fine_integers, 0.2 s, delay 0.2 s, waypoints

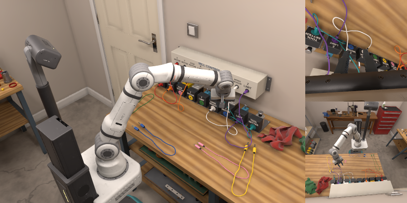R 591 -290 206, 32 22 -92, -57 82 -1, 30. Base. Camera -434 -910 1110, 54 60 -59, 69 -71 -9
59099,-29004,20633,-8308,26249,1593,3012,0,0,0

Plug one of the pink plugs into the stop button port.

55095,-28265,18413,-11964,25049,2377,3012,-7,1,1
